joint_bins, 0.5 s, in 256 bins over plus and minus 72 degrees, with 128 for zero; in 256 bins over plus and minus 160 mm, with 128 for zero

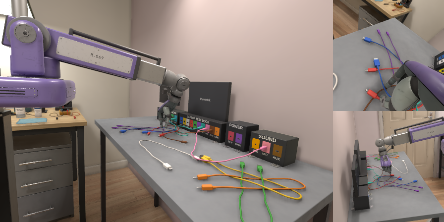R joints -1 78 96 21 -92 -106, 555 54 50, -6 -26 -96, -31 92 -23, 5, tips 15 31 122, 16 64 123, 6 37 86, -9 31 78, -18 32 70. Torso joints 682. Base. Camera 262 -756 248, 35 93 -14, 94 -34 5

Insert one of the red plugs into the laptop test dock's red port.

140 121 123 147 129 111 13 128 128 128 128 128 128 128 128 128 128 128 128 128 128 128 128 128 128 128
